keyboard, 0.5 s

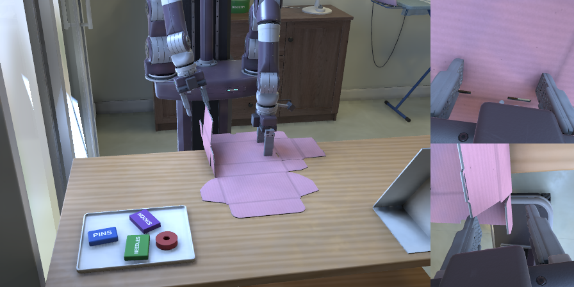R -51 624 1455, 28 95 -14, -94 24 -26, 54. L 173 739 1416, 0 100 0, -15 0 99, 87. Base. Camera 1514, 0 46 89, 100 -1 0

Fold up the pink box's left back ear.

R> d18 r2 w3 k2 q19 j8 z34 L> d5 r41 s3 q5 j1 x40
